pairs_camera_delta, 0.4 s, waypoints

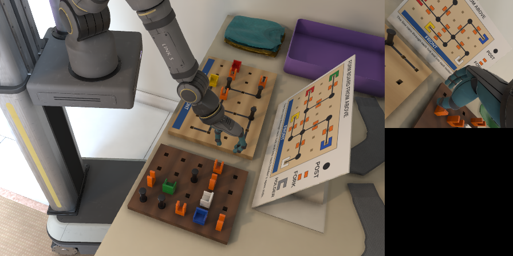R 97 46 914, -5 65 76, 94 28 -18, 34, tips 12 16 105, 18 63 105, 4 63 105. Base. Camera 1573, 6 -65 -76

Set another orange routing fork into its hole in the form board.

position x=-21 y=+32 z=-16 rotation rx=-0.5 ry=+0.1 rz=+0.7 thumb thumb_x=+0 thumb_y=+0 thumb_z=+0 index index_x=+0 index_y=+0 index_z=+0 middle middle_x=+0 middle_y=+0 middle_z=+0 | base forward=+0 left=+0 turn_left=+0.0
